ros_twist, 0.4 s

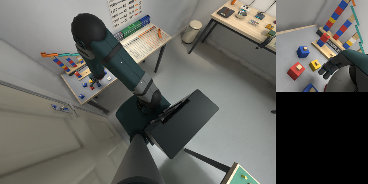R 512 194 852, -2 11 -99, 98 21 0, 51, tips 15 14 125, 21 80 125, 4 80 125. Base. Camera -16 138 1583, 28 -23 -93, -62 -78 0

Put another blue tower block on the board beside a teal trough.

twist: {linear: {x: 0.000, y: -0.003, z: -0.080}, angular: {x: -0.17, y: -0.05, z: 0.26}}
gripper: {position: 0.037}
thumb: {thumb_x: 0.000, thumb_y: 0.020, thumb_z: -0.002}
index: {index_x: 0.000, index_y: -0.013, index_z: -0.001}
middle: {middle_x: 0.000, middle_y: -0.006, middle_z: 0.000}
cmd_vel: {linear: {x: 0.000, y: 0.000}, angular: {z: 0.000}}
